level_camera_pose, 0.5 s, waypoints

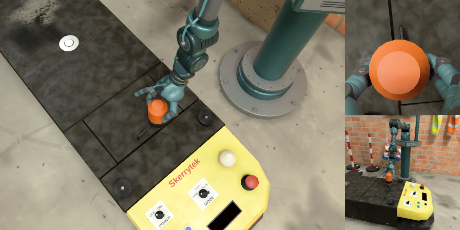R -29 902 410, -43 84 -32, -60 0 80, 62, tips 0 -45 144, 35 85 142, 12 35 146, -12 36 147, -35 80 144. Camera 1350, 2 92 39, 100 -3 0
R493725352457584468440500580062t500500500i500500500m500500500r500500500l500500500

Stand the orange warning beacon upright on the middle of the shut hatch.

R469734362453584474452500588048t500517498i500494503m500487498r500486498l500498501
